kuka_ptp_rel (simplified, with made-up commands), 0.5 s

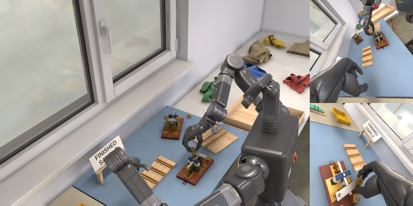R joints 127 25 -106 132 70 -64 88, 364 8 102, -1 0 -100, 88 47 -1, 20, tips 15 27 125, 25 63 125, 6 61 125, -11 43 56, -22 42 51. L joints 79 65 -36 85 111 -105 -48, 449 379 192, 0 -1 -100, -26 97 -1, 17, tips 15 -24 124, 15 -69 126, 7 -43 74, -10 -40 66, -21 -40 59. Torso joints 217. Base. Camera -118 1156 1167, 43 -72 -54, -87 -49 -4

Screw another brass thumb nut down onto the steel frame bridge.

R: PTP_REL {A1 2.53, A2 -20.02, A3 0.41, A4 -14.83, A5 23.09, A6 -27.14, A7 50.51}
R: GRIP(4.5)
R: SET_index({index_x -0.3, index_y -1.0, index_z -0.4})
L: PTP_REL {A1 0.02, A2 -0.05, A3 -0.02, A4 0.03, A5 -0.03, A6 0.01, A7 0.06}
L: GRIP(16.9)
